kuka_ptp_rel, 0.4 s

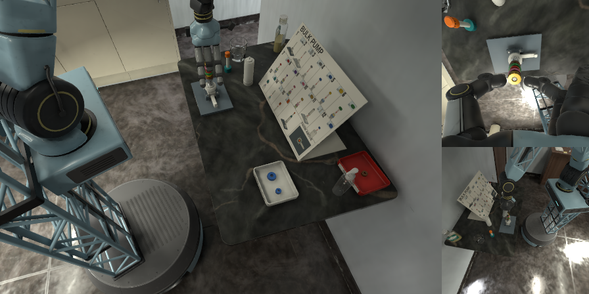R joints -28 27 -14 124 14 31 119, 569 149 926, 0 1 -100, -43 -90 -1, 32, tips 0 -29 158, 30 122 159, 0 26 160, -30 125 157. Torso joints 512. Camera 202 -561 1551, 27 48 -83, 84 -54 -4

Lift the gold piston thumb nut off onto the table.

PTP_REL {A1 -2.53, A2 0.42, A3 -3.10, A4 0.00, A5 3.16, A6 0.39, A7 10.23}
GRIP(32.2)
